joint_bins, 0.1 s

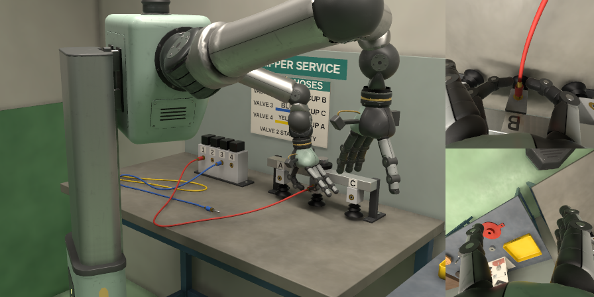R joints 139 67 -132 128 -83 16 55, 402 -357 311, 0 0 -100, 0 100 0, 126, tips 0 -75 145, 23 74 147, 0 74 147, -23 74 147. L joints 79 35 -101 81 -63 -7 68, 592 201 71, 10 -9 -99, -39 91 -12, 19, tips 0 19 129, 23 -101 130, 0 -18 130, -23 -96 135. Torso joints 875. Base. Camera -274 -1223 645, 36 90 -25, 93 -37 0

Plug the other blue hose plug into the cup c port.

128 128 128 128 128 128 128 255 128 128 128 128 128 128 128 128 128 128 128 128 129 128 128 129 127 128 129 38 128 128 127 128 128 128 128 128 128 128 128 128 128 128 128 128
